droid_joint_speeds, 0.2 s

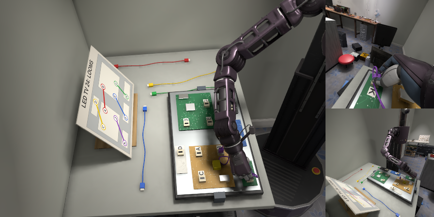R joints 37 39 -58 74 94 -39 -19, 503 -106 86, -21 41 -89, 84 54 5, 0, tips 14 28 105, 14 48 106, 5 28 78, -8 34 50, -18 33 45. Torso joints 826. Base. Camera 1019 -71 1040, -50 -38 -78, -55 83 -6

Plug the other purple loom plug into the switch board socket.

[0.11, 0.16, -0.38, 0.58, -1.37, 0.33, 1.11, 1.00, 0.000, 0.000, 0.000, 0.000, 0.000, 0.000, 0.000, 0.000, 0.000, 0.000, 0.000, 0.000, 0.000, 0.000, 0.000, 0.000, 0.000, 0.000, 0.00]
